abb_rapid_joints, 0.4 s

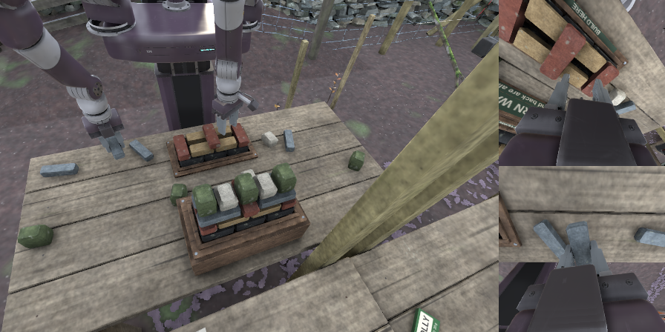R joints 21 50 33 121 1 -25 -41, 252 -264 876, 0 -1 -100, 32 -95 1, 33. L joints -20 22 58 108 -2 -7 -121, 266 111 920, -1 0 -100, -60 80 1, 47. Torso joints 852. Base. Camera 877 -15 1513, -57 21 -79, 24 97 8
T_ROB_R: MoveAbsJ [20.7,50.4,32.9,121.0,1.1,-24.7,-40.7], vmax, fine, tool0;
T_ROB_R: g_MoveTo 32.9;
T_ROB_L: MoveAbsJ [-20.4,22.2,57.9,107.6,-1.9,-7.1,-120.8], vmax, fine, tool0;
T_ROB_L: g_MoveTo 46.7;
Set_torso [852.5];
Set_base [0.0,0.0,0.0];

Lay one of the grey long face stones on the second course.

T_ROB_R: MoveAbsJ [8.6,44.4,32.8,126.6,0.2,-23.8,-38.1], vmax, fine, tool0;
T_ROB_R: g_MoveTo 23.0;
T_ROB_L: MoveAbsJ [-12.0,22.5,59.5,107.7,-0.3,-9.6,-113.2], vmax, fine, tool0;
Set_base [0.0,-0.1,0.0];
